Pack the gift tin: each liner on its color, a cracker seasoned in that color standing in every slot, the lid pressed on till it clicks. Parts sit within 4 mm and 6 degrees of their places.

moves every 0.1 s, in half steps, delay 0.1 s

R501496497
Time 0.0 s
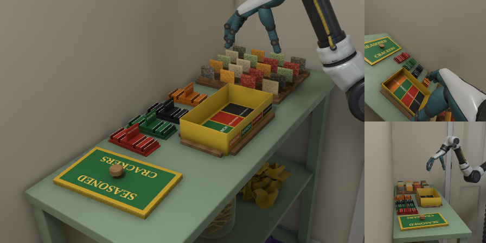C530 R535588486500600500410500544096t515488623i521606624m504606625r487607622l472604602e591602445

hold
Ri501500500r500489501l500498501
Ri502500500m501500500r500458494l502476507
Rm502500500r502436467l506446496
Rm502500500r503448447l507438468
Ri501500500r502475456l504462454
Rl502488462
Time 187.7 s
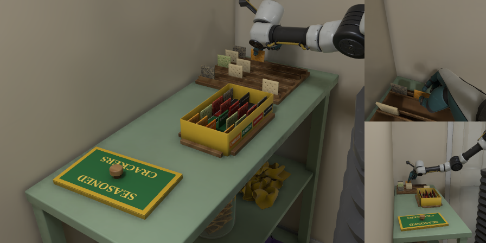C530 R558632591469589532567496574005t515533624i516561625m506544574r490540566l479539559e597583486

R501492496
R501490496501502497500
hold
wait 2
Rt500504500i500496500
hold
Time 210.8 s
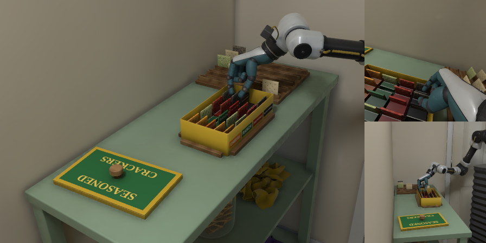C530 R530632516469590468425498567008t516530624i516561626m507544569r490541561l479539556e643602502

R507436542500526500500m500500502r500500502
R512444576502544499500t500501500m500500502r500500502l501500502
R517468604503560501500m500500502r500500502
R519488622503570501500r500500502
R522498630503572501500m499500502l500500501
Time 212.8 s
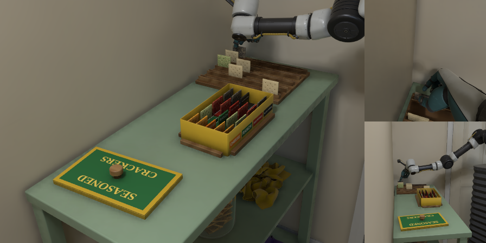C530 R542630602470590532567496574006t515532624i516562625m506544574r490540566l479539560e600582512

hold
hold
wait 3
R505494496
hold
hold
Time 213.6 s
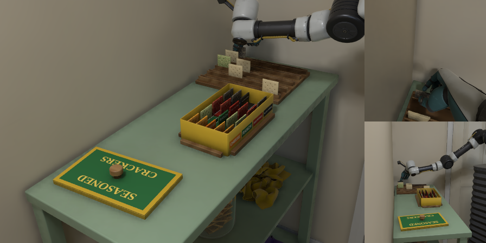C530 R542632601470590532567496574006t515532624i516562625m506544574r490540566l479539560e600582512

hold
Rt500502500i500498500
Rt500505500i500495500
R504494499
Rt500505500i501495500
Rt500505500i501495500
Rt500505500i501495500
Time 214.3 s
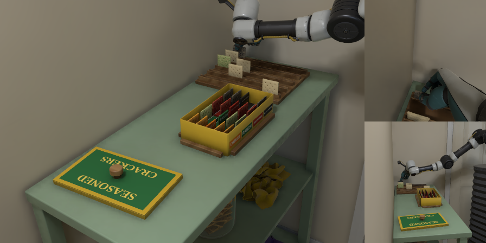C530 R543631602470590532567496574000t515537625i516557626m506544574r490540566l479539560e600583512

Rt500502499i500497499
Rt500506497i501493497m501499498r500500499l500500499
Rt501511495i502489495m501500497r500500497l501500497
R501482497t501512496
R503464495m500500497r500500497
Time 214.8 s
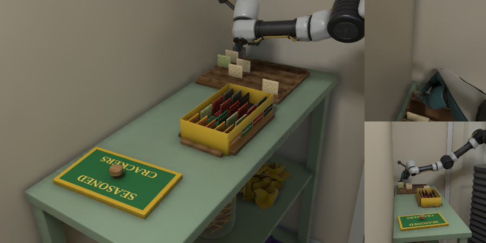C530 R543631602470590532567496574000t515539624i517555625m506544573r490540565l479539559e600583512

R504438492502494499500m500500497r500500497l501500497
R503422484501486497500m500500497
R504420467501476497500i501489496m500500497r500500497
R503432444499468496500m500500497r500500497l500500498
R501454428501462496500
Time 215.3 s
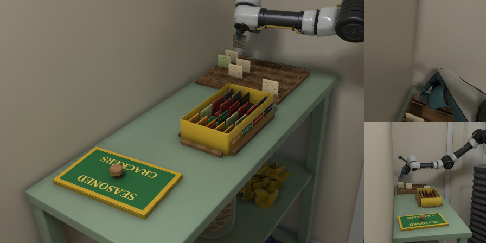C530 R543618599468590531561494579000t515539624i517555625m507544568r490540560l480539555e608584516

R500472418501458496500m500500497r500501498l500501498
R500490411501458496500
R500496410499458496500
R498498412499458496500m500501498r499501499l500501499
R497496415501458496500
